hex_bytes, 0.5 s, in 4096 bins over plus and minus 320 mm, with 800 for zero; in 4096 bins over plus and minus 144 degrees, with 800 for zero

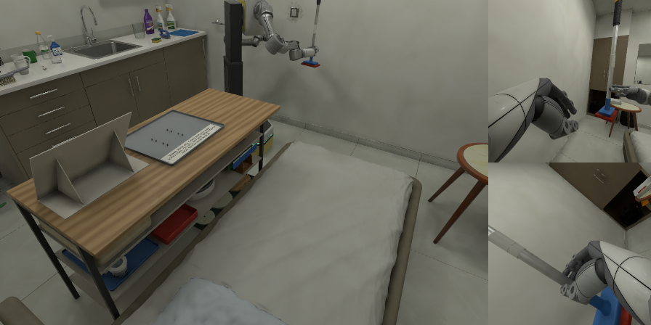R 559 601 2453, 33 0 94, 94 0 -33, 15, tips 16 34 134, 26 65 135, 7 65 135, -11 46 60. L 326 640 2687, 50 59 -63, -85 46 -25, 12, tips 16 -37 134, 25 -65 135, 7 -65 135, -11 -43 71. Base. Camera 1630, 0 58 81, 100 0 0

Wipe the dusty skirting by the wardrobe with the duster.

80B7ED7EB800800800FFF8068137F37FC7F17F98007F87F78008008008138147F7802800802E1D8008008008008008008008008008008008008E982B81B
